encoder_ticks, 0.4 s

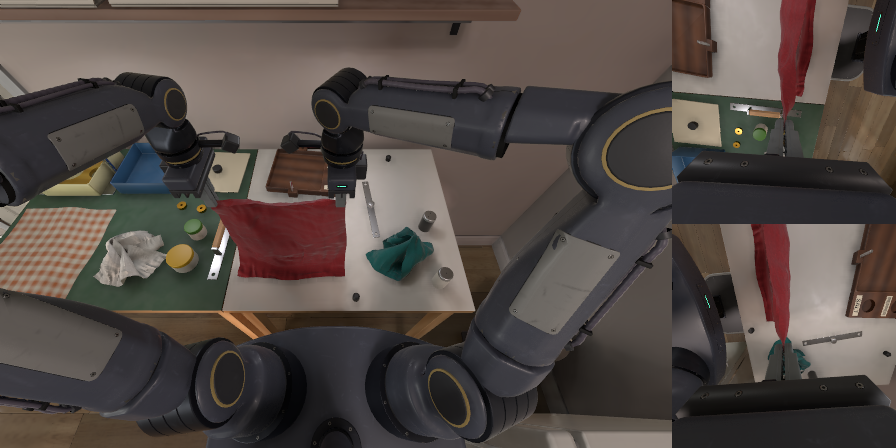R joints -15 30 31 94 -30 77 -35, 395 -10 266, 0 0 -100, 100 0 0, 2. L joints 7 8 12 103 -23 73 -78, 397 262 264, -1 0 -100, -100 0 1, 2. Torso joints 497. Base. Head 0 57. Camera 42 1 717, 54 0 -84, 0 -100 0
1873,2387,2395,3115,1712,2928,1651,2,2129,2136,2181,3216,1790,2881,1157,2,497,0,0,2048,2047,2696

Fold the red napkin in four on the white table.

1905,2528,2351,3011,1641,2877,1596,0,2136,2316,2161,3110,1746,2804,1169,0,497,0,0,2048,2048,2695
